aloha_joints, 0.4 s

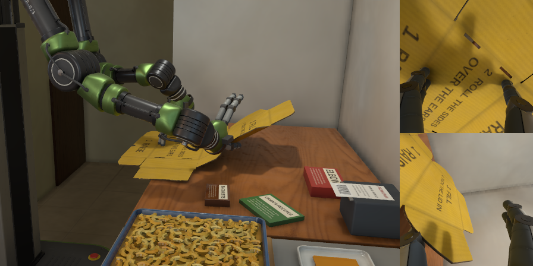R joints 14 25 52 62 -71 -95, 690 -139 133, 46 87 17, -8 -15 98, 126, tips 0 -77 145, 12 74 147, -12 74 147. L joints -30 5 93 -36 -77 -115, 506 53 18, 3 -1 -100, 84 55 2, 126, tips 0 75 146, 12 -74 147, -12 -74 146. Torso joints 641. Base. Camera 690 -1322 419, -9 96 -26, 99 10 3
[-0.515, 0.082, 1.620, -0.632, -1.350, -2.011, 1.00, 0.000, 0.075, 0.146, 0.012, -0.074, 0.147, -0.012, -0.074, 0.146, 0.240, 0.431, 0.912, 1.089, -1.247, -1.656, 1.00, 0.000, -0.077, 0.145, 0.012, 0.074, 0.147, -0.012, 0.074, 0.147, 0.641, 0.000, 0.000, 0.000]

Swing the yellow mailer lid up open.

[-0.503, 0.094, 1.579, -0.607, -1.344, -2.032, 1.00, 0.000, 0.074, 0.145, 0.012, -0.073, 0.147, -0.012, -0.074, 0.146, 0.262, 0.536, 0.841, 1.047, -1.492, -1.749, 1.00, 0.000, -0.074, 0.147, 0.012, 0.074, 0.147, -0.012, 0.074, 0.147, 0.641, 0.000, 0.000, 0.000]
